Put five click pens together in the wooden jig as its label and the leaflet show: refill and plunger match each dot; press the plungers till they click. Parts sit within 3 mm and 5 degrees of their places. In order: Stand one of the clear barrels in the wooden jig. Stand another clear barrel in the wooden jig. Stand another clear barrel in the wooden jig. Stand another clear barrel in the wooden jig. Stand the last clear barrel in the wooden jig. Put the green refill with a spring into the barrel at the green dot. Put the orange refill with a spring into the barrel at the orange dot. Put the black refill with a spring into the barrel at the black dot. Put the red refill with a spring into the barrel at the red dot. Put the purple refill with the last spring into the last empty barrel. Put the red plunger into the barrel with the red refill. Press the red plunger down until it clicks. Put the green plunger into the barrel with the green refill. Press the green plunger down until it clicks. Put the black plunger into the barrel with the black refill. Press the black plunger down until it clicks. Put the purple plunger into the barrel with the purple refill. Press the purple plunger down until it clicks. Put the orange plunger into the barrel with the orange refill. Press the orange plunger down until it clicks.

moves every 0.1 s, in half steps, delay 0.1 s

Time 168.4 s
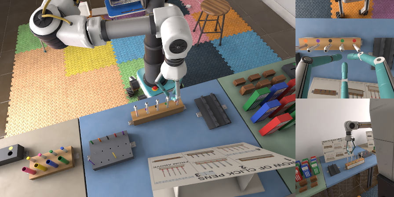C558 R519653352503600503597498477015t500486700i512507700m488507700e429586372

R394502427498500501500
R393502426
R396502426497500502500
R394502427
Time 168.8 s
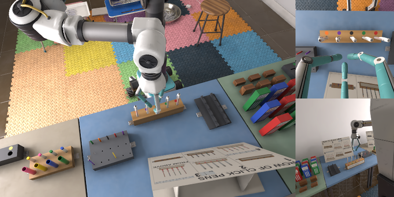C558 R498653338502600502597498477015t500486700i512507700m488507700e415579377

R394502427
R393500426
R394502427498500504500
R394502427e471472515
